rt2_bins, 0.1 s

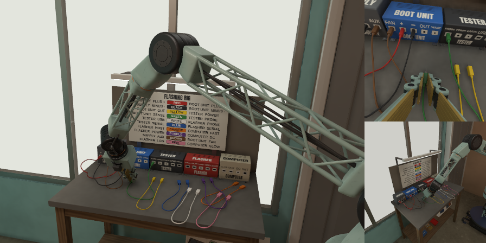R 833 -614 29, -3 -57 -82, -100 5 0, 11. Camera 386 554 694, 16 -94 -28, -98 -18 4

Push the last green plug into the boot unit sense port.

0 128 128 132 128 128 128 255
